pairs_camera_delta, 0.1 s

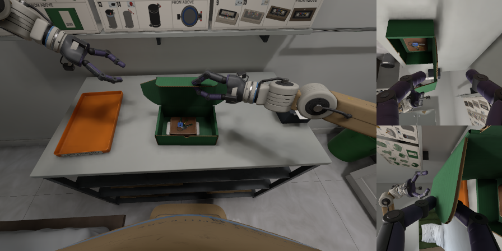R 25 -127 467, -90 -22 37, 16 63 76, 0, tips 0 -11 144, 0 4 143. L -231 -175 489, 72 31 62, -10 -84 54, 59, tips 0 48 146, 0 -28 147. Base. Head 0 54. Camera 1312, 0 -59 -81

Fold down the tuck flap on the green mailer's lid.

R: position x=+0 y=+14 z=+19 rotation rx=+17.4 ry=+1.3 rz=-1.6 thumb thumb_x=+0 thumb_y=+13 thumb_z=-6 index index_x=+0 index_y=-10 index_z=-5 | L: position x=+0 y=+0 z=+0 rotation rx=+0.0 ry=+0.0 rz=+0.0 grip=-14 thumb thumb_x=+0 thumb_y=-13 thumb_z=+0 index index_x=+0 index_y=+5 index_z=+0 | base forward=+0 left=+0 turn_left=+0.0 | head pan=+0.2 tilt=+0.0
